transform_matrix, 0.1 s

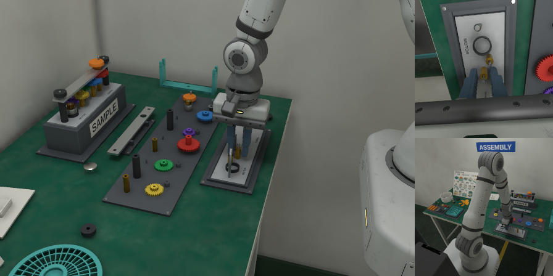R 425 -84 29, 0 0 -100, 100 -3 0, 21. Base. Camera 307 709 568, 19 -82 -54, -97 -25 3
matrix: 0.027 1.000 -0.003 0.425 1.000 -0.027 -0.003 -0.084 -0.003 -0.003 -1.000 0.029; gripper: 0.021
base: 0.000 0.000 0.000

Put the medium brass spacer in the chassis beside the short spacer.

matrix: 0.027 1.000 -0.001 0.425 1.000 -0.027 -0.004 -0.084 -0.004 -0.001 -1.000 0.042; gripper: 0.026
